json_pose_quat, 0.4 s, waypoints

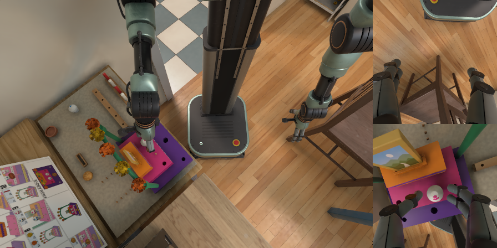R 268 -326 894, 19 -25 -95, -89 -44 -7, 48, tips 0 -33 146, 12 32 147, -12 32 147. L 144 334 624, -3 12 -99, -100 1 4, 126, tips 0 75 145, 12 -74 147, -12 -74 147. Base. Camera 429 -130 1592, -30 -6 -95, 1 100 -7
{"right": {"position": [0.268, -0.326, 0.894], "rotation": [0.053, 0.836, -0.525, 0.149], "gripper": 0.048, "thumb": [0.000, -0.033, 0.146], "index": [0.012, 0.032, 0.147], "middle": [-0.012, 0.032, 0.147]}, "left": {"position": [0.144, 0.334, 0.624], "rotation": [0.031, -0.702, 0.710, 0.056], "gripper": 0.126, "thumb": [0.000, 0.075, 0.145], "index": [0.012, -0.074, 0.147], "middle": [-0.012, -0.074, 0.147]}, "base": [0.000, 0.000, 0.000]}

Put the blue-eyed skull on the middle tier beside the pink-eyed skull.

{"right": {"position": [0.218, -0.316, 0.914], "rotation": [0.010, 0.882, -0.464, 0.089], "index": [0.012, 0.033, 0.147]}, "base": [0.000, 0.000, 0.001]}
